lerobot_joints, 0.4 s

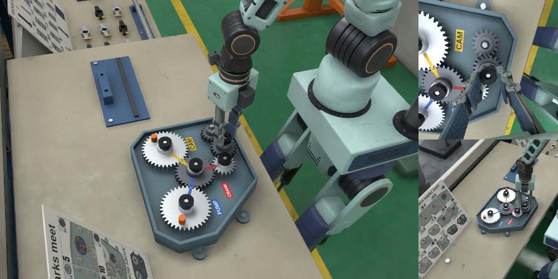R joints -12 9 -20 145 6 26 -127, 299 -32 101, 0 0 -100, -91 -41 1, 31. Torso joints 405. Base. Camera 605 551 828, -27 -60 -75, -94 34 7
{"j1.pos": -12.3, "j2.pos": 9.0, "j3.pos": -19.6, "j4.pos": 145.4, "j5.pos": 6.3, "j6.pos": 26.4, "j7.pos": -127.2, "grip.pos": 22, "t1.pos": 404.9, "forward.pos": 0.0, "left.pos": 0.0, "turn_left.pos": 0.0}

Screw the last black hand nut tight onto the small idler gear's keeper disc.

{"j1.pos": -12.3, "j2.pos": 9.0, "j3.pos": -19.6, "j4.pos": 145.4, "j5.pos": 6.3, "j6.pos": 26.4, "j7.pos": -127.2, "grip.pos": 34, "t1.pos": 404.9, "forward.pos": 0.0, "left.pos": 0.0, "turn_left.pos": 0.0}
